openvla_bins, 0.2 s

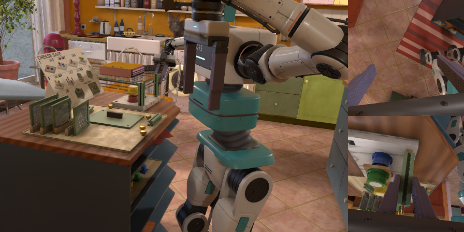R -91 -191 1754, -28 87 -41, 94 16 -31, 24. L 59 -46 729, -5 95 32, -35 -32 88, 128. Base. Camera 1356, 5 -95 -32

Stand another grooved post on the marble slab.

128 135 131 129 128 127 29 128 128 128 128 128 128 255 128 128 128
